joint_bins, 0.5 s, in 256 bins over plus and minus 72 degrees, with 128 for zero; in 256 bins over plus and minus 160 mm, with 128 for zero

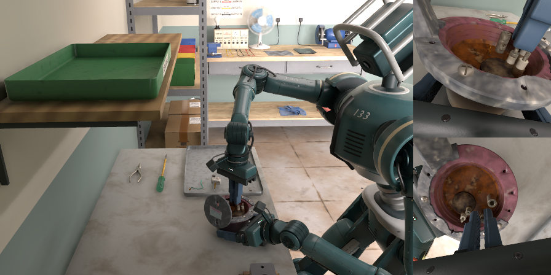R joints 102 12 -109 92 -78 73 35, 438 6 97, 1 1 -100, 68 -74 0, 8. L joints 1 26 -33 117 -151 29 -5, 449 35 24, 70 -65 -29, -68 -73 2, 99. Torso joints 351. Base. Camera 568 956 703, -5 -92 -39, -100 5 -1

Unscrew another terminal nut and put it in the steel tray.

126 129 131 129 126 130 57 11 128 128 128 128 128 128 128 206 128 128 128 128
